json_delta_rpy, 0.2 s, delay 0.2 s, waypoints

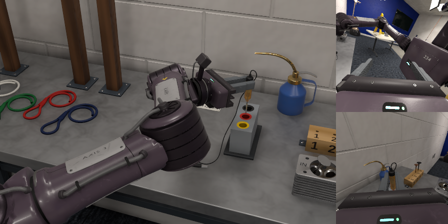R 716 -473 192, 72 -68 -12, -69 -73 0, 16. L 364 64 275, -48 -87 -11, -85 43 29, 110. Camera -248 -631 782, 76 29 -58, 35 -94 -2

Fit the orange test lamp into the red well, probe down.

{"right": {"position": {"x": 1.1, "y": -0.5, "z": -28.0}, "rotation": {"roll": 0.1, "pitch": 0.4, "yaw": 0.0}, "grip": 0.00}, "left": {"position": {"x": -0.1, "y": 0.0, "z": 0.0}, "rotation": {"roll": 0.0, "pitch": -0.1, "yaw": 0.0}}}
